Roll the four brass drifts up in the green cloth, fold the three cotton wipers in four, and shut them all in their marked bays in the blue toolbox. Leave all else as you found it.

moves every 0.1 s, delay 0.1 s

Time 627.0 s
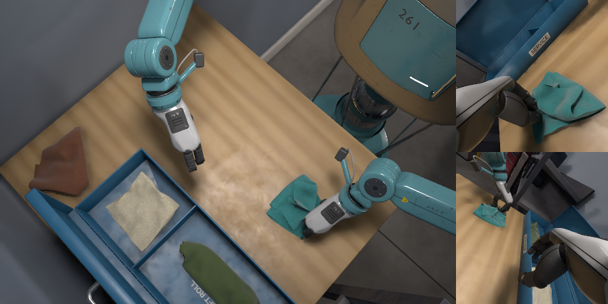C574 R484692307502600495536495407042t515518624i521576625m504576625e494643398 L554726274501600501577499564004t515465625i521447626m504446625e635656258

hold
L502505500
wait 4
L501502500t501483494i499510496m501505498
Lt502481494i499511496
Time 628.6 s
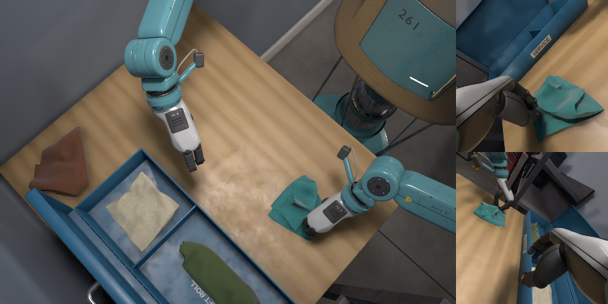C574 R484692307502600495536495407042t515518624i521576625m504576625e494643398 L554722274501600501577498564000t516463625i522447626m504448625e636654257

L498489502499500500500
L497488503
L497488502
L497489501
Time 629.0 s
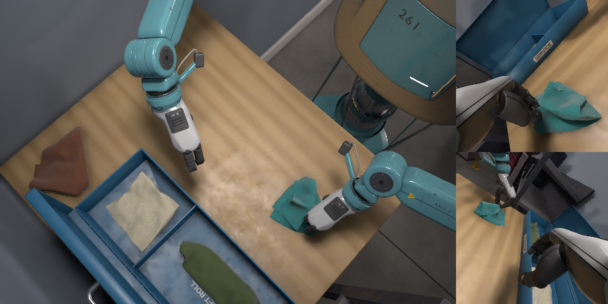C574 R483692307502600495536495407042t515518624i521576625m504576625e494643398 L553717275501600500577499564000t516463625i522447626m504448625e635652256

hold
L500498501
hold
hold
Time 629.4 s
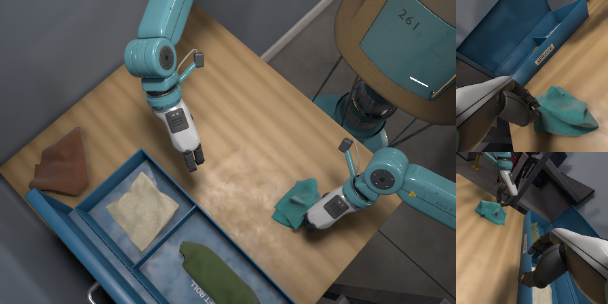C574 R483692307502600495536495407042t515518624i521576625m504576625e494643398 L552715275501600500577499564000t516463625i522447626m504448625e634652256

hold
L498496501499500501500
L495491503499500502500
L493485506499500502500e492493499
L491482507498499502500
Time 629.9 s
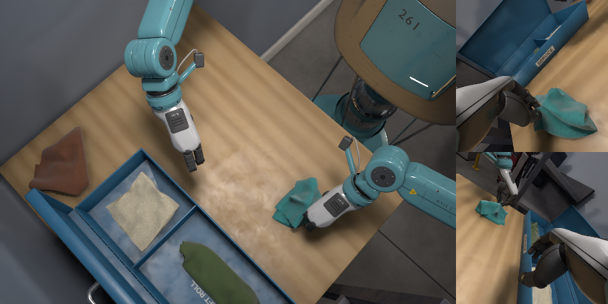C574 R484692307502600495536495407042t515518624i521576625m504576625e494643398 L551712276499600499577501564000t516463625i522447626m504448625e633651256

L490480508498499503500
L490480509498500503500
L490479508498500503500
L490479509498500502500
